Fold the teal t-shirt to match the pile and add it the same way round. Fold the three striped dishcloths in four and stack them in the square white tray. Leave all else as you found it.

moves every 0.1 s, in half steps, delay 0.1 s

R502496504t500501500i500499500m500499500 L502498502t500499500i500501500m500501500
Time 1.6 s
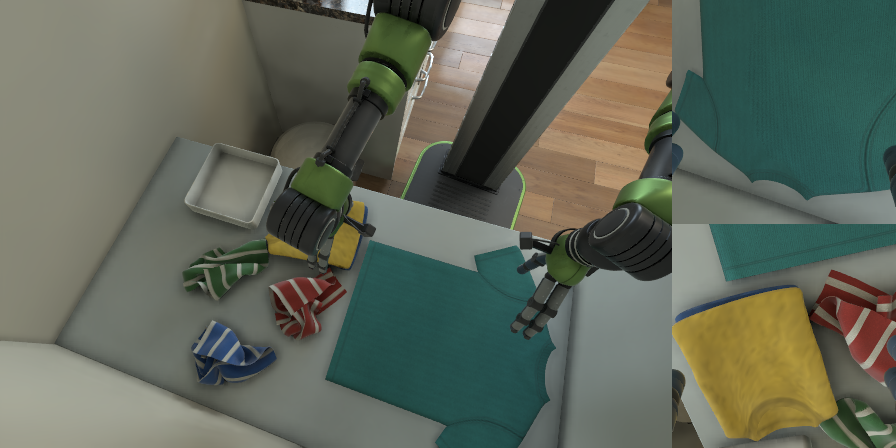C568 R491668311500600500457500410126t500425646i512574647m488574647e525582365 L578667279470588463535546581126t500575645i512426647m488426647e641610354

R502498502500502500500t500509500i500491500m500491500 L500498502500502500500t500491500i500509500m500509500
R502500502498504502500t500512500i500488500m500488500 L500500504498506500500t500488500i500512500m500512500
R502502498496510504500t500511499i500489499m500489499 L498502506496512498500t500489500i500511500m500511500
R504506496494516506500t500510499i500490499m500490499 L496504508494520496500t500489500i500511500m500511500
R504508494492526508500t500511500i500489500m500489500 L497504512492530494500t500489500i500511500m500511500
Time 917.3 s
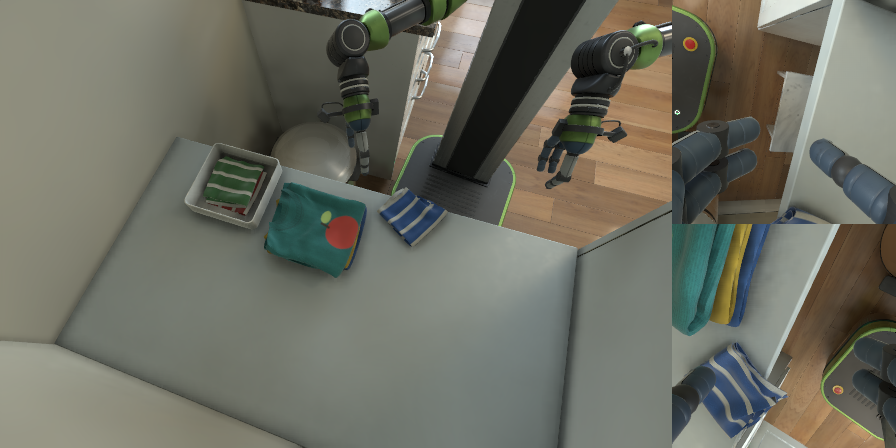C568 R506682365506595468484532593089t500446646i512553647m488552647e570628449 L608676346495596473481472406033t500526645i512476646m488475647e696619401

R548502465510510503500
R552504471508510502500
R555508475504510500500
R559510477500510500500
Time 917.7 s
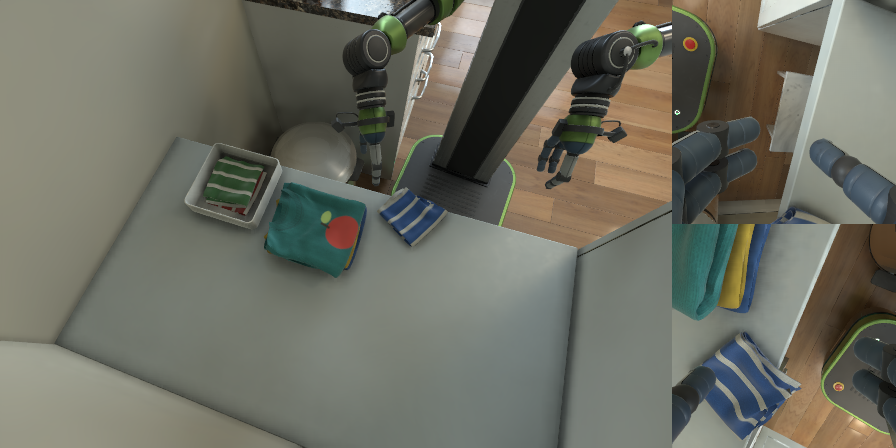C568 R513682360503597474489526596090t500446646i512553647m488553647e569628453 L608676346495596473481472406033t500526645i512476646m488475647e696619401

R561516478496512500500
R561520478496512500500
R559524481496512498500
R549524483494512498500
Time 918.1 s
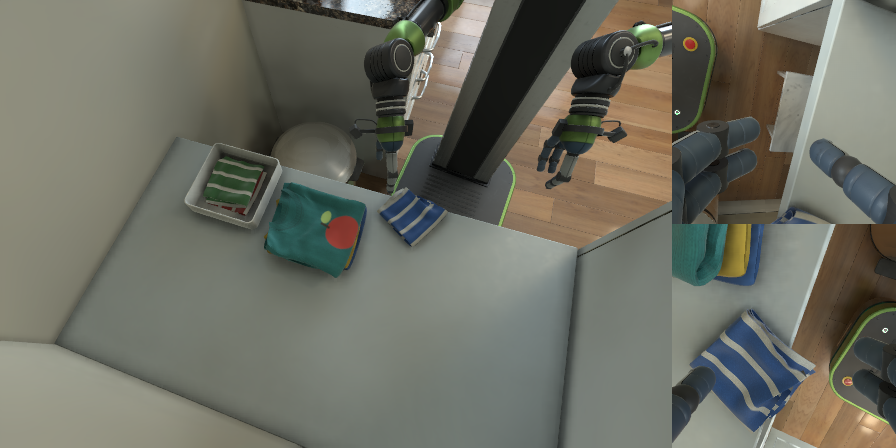C568 R522684356501597474495526597090t500446646i512553647m488553647e568627459 L608676346495596473481472406033t500526645i512476646m488475647e696619402

R541526488492510498500
R536528494486506499500
R530528498480502499500
R526528504474498500500
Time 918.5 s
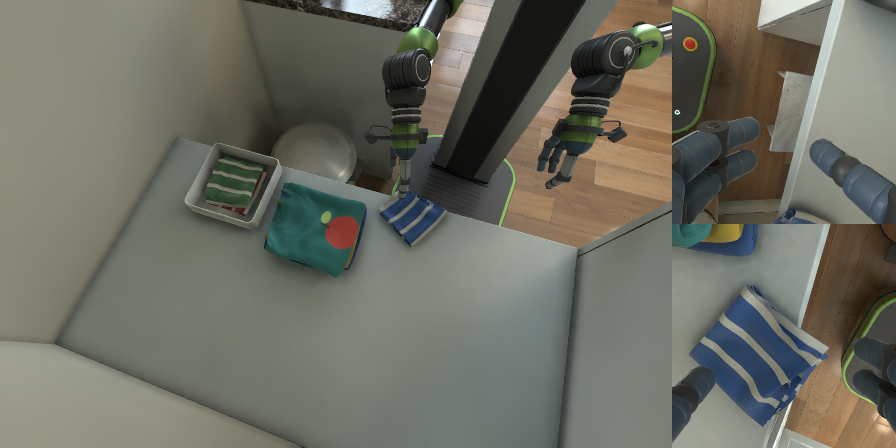C568 R529688353500596471500529596090t500446646i512553647m488553647e565626463 L608676346495596473481472406033t500526645i512476646m488475647e696619402

R523530511472498500500
R521532515472498500500
R517534517472498500500
R515534519472498500500 L500500500
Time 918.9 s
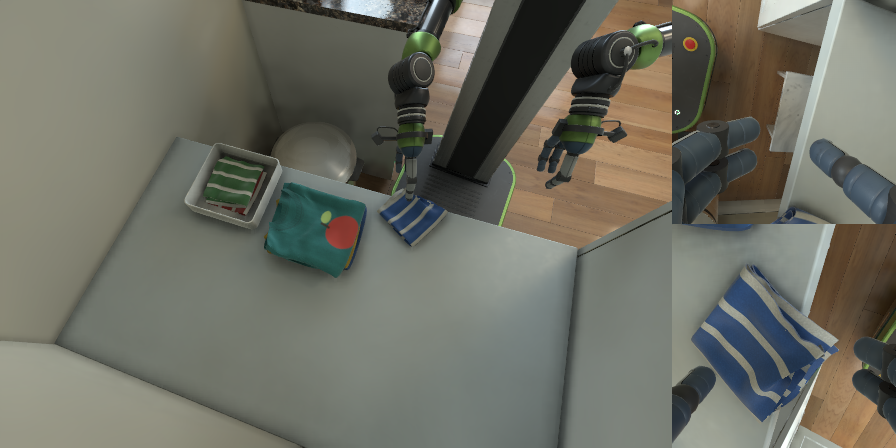C568 R534693354501591458499542591090t500446646i512553647m488553647e567624468 L608676346495596473481472406033t500526645i512476646m488475647e696619402

R511534517472498500500
R507534516472498500500
R503532514472500500500
R501532512470500500500
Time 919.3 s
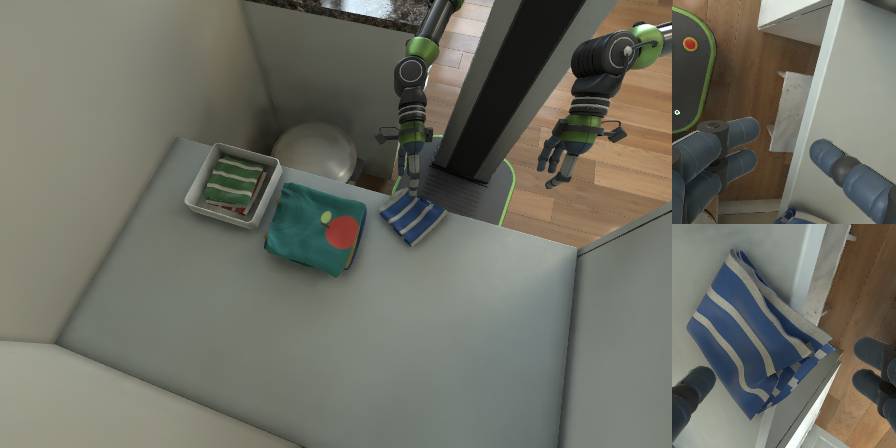C568 R536698356502584446498554584090t500446646i512553647m488553647e570623470 L608676346495596473481472406033t500526645i512476646m488475647e696619402

R499532512470500502500
R497532510470502502500
R497532510472502500500
R496532506474502500500
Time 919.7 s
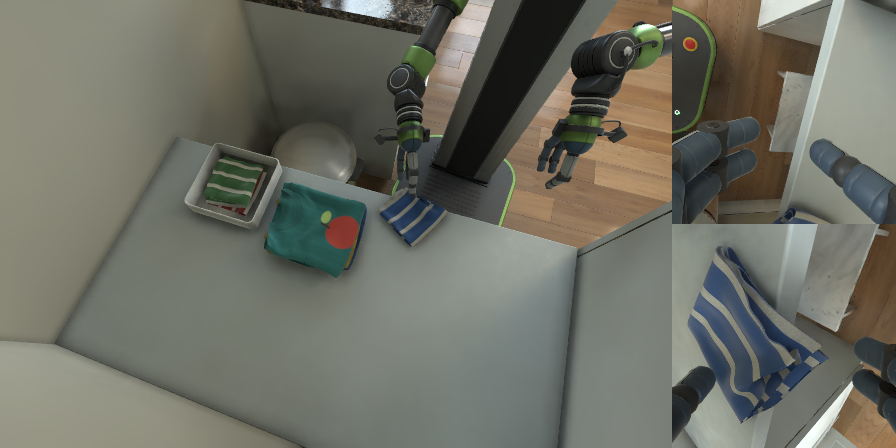C568 R536703358502575433498567574090t500446646i512553647m488553647e573623467 L608676346495596473481472406033t500526645i512476646m488475647e696619402

R496530504474502500500
R498526498478504501500
R498522494482506501500
R498516492488506501500
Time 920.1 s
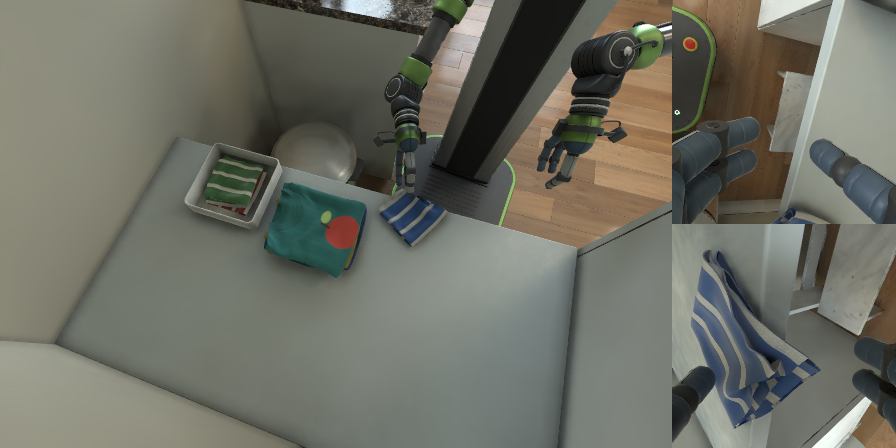C568 R536708358501564424499576564090t500446646i512553647m488553647e572625462 L608676346495596473481472406033t500526645i512476646m488475647e696619402

R498512494
R498506496496502498500
hold
hold
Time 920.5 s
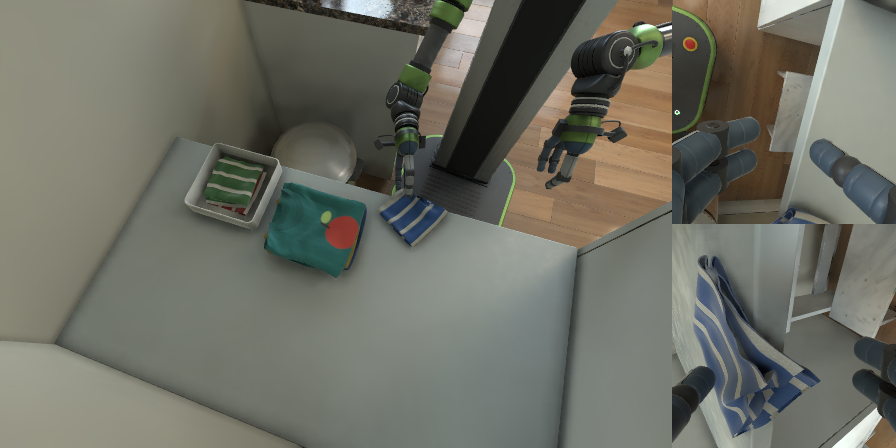C568 R535710357499560420500580560090t500446646i512553647m488553647e569626460 L608676346495596473481472406033t500526645i512476646m488475647e696619402

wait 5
R498502500
hold
hold
hold
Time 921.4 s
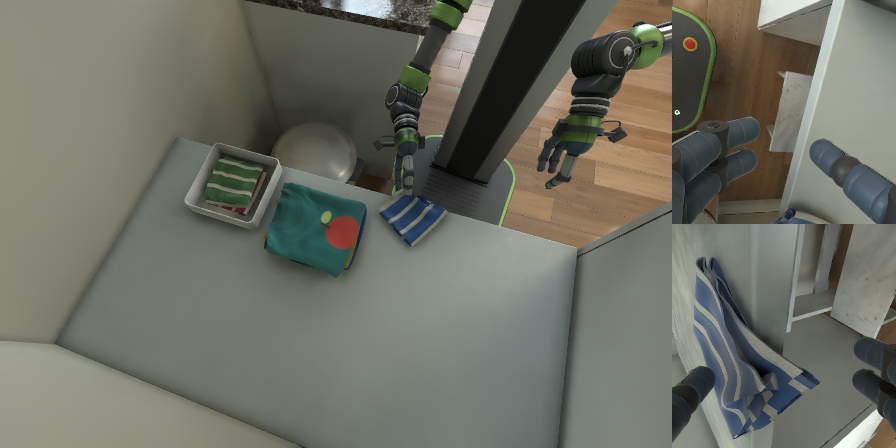C568 R535710357499560420501580560090t500446646i512553647m488553647e569627459 L608676346495596473481472406033t500526645i512476646m488475647e696619402

hold
R502500492
R501500484498502502500
R502500472
R502500466496502502500
